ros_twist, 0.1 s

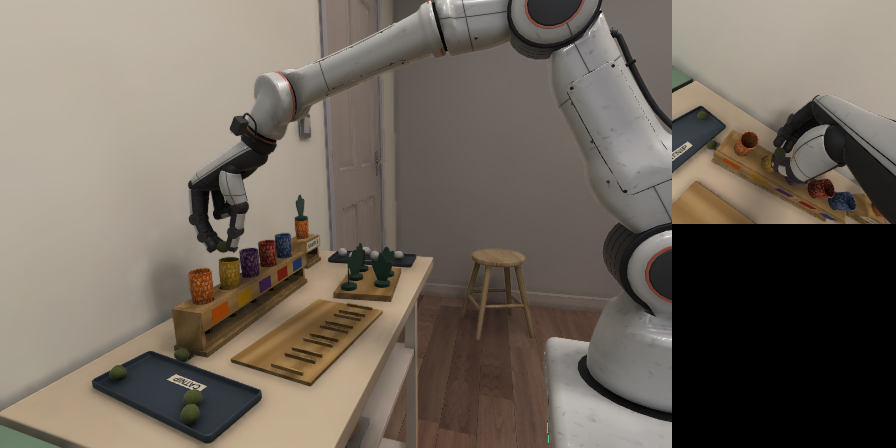R 747 74 939, 0 3 -100, 100 9 0, 16, tips 22 46 177, 33 83 178, 9 84 178, -14 57 90, -30 56 82. Base. Camera 227 621 1103, 44 -88 -19, -90 -44 -4

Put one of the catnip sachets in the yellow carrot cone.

twist: {linear: {x: 0.005, y: -0.023, z: -0.067}, angular: {x: -0.02, y: 0.04, z: 0.00}}
gripper: {position: 0.014}
thumb: {thumb_x: 0.000, thumb_y: 0.000, thumb_z: 0.000}
index: {index_x: 0.000, index_y: 0.000, index_z: 0.000}
middle: {middle_x: 0.000, middle_y: 0.000, middle_z: 0.000}
ring: {ring_x: 0.000, ring_y: 0.000, ring_z: 0.000}
little: {little_x: 0.000, little_y: 0.000, little_z: 0.000}
cmd_vel: {linear: {x: 0.000, y: 0.000}, angular: {z: 0.00}}
